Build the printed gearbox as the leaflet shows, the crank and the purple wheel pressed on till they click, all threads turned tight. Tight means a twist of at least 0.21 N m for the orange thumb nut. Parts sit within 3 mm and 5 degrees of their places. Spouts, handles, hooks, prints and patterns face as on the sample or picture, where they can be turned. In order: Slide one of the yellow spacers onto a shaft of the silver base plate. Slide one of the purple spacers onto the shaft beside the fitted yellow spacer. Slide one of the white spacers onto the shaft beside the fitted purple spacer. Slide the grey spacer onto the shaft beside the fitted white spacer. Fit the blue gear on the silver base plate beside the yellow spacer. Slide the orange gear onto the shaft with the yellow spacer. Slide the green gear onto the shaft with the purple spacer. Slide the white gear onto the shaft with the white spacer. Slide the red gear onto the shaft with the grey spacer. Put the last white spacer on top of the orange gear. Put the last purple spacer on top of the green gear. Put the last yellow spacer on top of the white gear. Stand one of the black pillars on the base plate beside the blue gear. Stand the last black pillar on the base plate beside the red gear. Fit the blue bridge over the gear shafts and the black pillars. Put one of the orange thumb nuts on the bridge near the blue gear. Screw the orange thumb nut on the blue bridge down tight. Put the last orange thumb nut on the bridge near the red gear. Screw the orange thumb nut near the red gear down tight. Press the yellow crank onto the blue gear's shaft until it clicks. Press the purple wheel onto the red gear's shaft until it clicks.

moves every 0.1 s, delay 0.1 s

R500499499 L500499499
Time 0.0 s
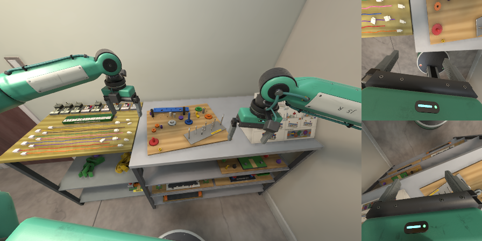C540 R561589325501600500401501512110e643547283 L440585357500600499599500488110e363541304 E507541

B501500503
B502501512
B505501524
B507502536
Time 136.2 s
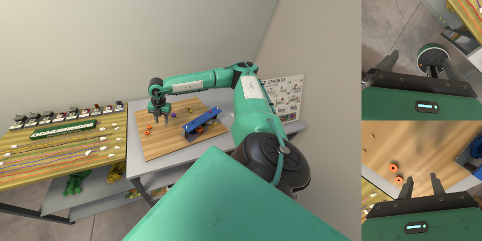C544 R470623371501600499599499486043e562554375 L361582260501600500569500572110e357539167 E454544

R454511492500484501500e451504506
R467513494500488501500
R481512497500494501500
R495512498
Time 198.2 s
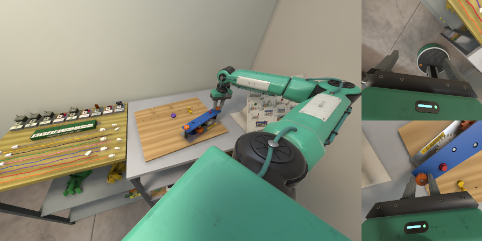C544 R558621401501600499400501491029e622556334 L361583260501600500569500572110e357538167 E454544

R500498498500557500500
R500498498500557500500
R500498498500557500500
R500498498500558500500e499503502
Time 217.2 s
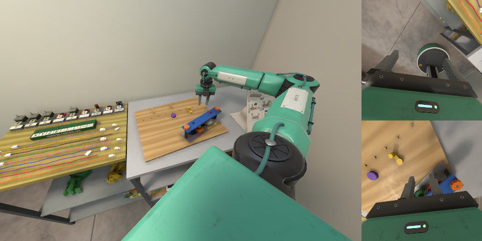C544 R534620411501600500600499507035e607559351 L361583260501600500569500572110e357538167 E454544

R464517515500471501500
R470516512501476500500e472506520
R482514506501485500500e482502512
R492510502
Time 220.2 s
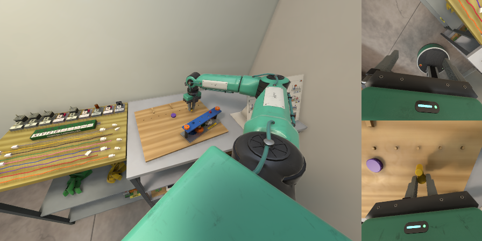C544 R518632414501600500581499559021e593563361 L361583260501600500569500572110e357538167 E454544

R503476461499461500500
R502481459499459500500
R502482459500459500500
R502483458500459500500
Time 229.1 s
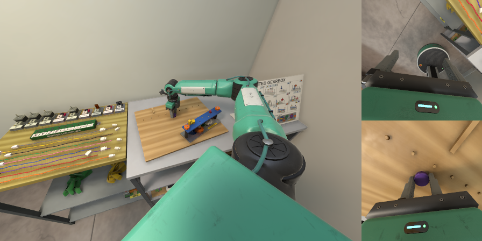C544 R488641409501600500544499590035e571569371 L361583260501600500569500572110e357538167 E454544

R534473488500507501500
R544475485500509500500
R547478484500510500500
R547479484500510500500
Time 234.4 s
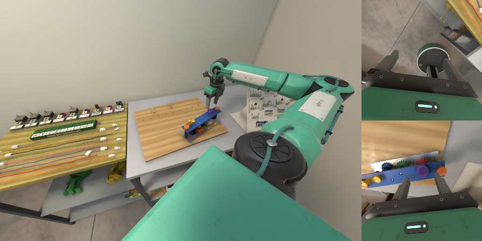C544 R544606393501600500578499563060e619555338 L361583260501600500569500572110e357538167 E454544

R493468492
R496480494
R499490496
hold
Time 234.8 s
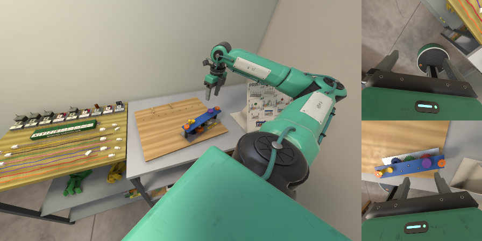C544 R542592390501600500578499563060e618557340 L361583260501600500569500572110e357538167 E454544

hold
hold
hold
R500499499
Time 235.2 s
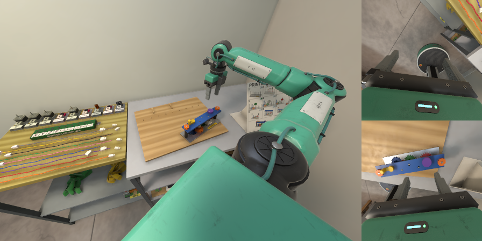C544 R542591390501600500578499563060e617557340 L361583260501600500569500572110e357538167 E454544

R500499499
hold
hold
hold
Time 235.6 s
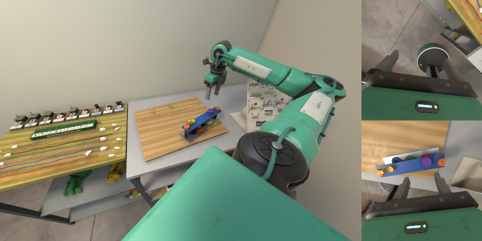C544 R542591390501600500578499563060e617557340 L361583260501600500569500572110e357538167 E454544

done
